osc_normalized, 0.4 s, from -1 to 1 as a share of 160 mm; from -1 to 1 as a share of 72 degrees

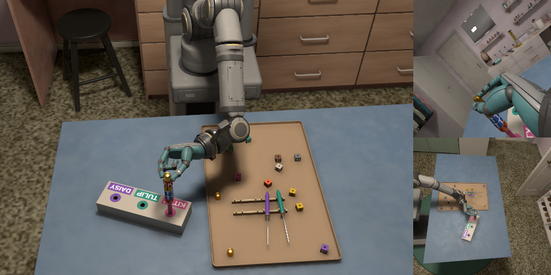R 651 -115 1018, 94 -35 -3, -35 -94 1, 5, tips 12 27 104, 13 52 105, 6 38 52. Base. Camera 1356 -87 1852, -70 6 -71, 8 100 0

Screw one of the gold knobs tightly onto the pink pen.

[-0.004, -0.013, -0.003, 0.001, 0.007, 0.462, 0.77, 0.001, -0.018, 0.001, 0.000, 0.018, 0.001, 0.000, 0.000, 0.000, 0.000, 0.000, 0.000]
